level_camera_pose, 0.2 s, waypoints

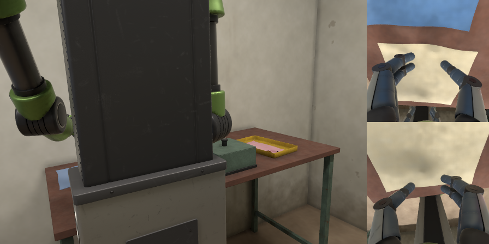R -274 424 877, 2 100 1, 90 -2 43, 52, tips 0 -35 145, 12 34 147, -12 34 147. L -358 424 1054, -2 100 -2, 90 3 43, 52, tips 0 35 146, 12 -34 147, -12 -34 147. Base. Camera 474, -1 20 98, 100 4 0
R431606469502600501590498543052t500500500i500500500m500500500 L410606514498600498590503543052t500500500i500500500m500500500 B500500500

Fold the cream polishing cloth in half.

R432611469502600501590498543052 L411611514498600499590502543052
